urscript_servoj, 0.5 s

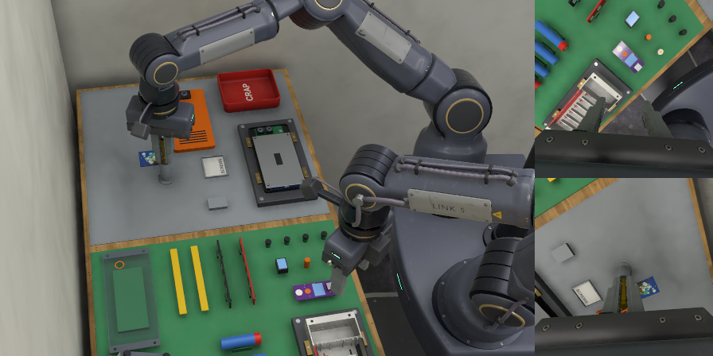R joints 2 55 34 54 -46 87 -49, 611 -129 66, 0 0 -100, 98 -22 0, 7. L joints -27 -2 -6 119 -20 72 -14, 311 178 121, 0 0 -100, -68 -73 0, 54. Torso joints 397. Base. Camera 512 827 1069, -7 -67 -74, -100 5 4
servoj([0.0329, 0.9551, 0.5956, 0.9476, -0.8007, 1.5194, -0.8593]) # right
rq_move(238) # right
servoj([-0.4758, -0.0316, -0.1039, 2.0711, -0.3464, 1.2532, -0.2414]) # left
rq_move(131) # left
set_torso([0.397])
set_base([0.000, 0.000, 0.0000])

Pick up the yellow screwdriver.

servoj([0.0051, 0.9369, 0.5968, 0.8887, -0.7876, 1.5857, -0.8809]) # right
rq_move(245) # right
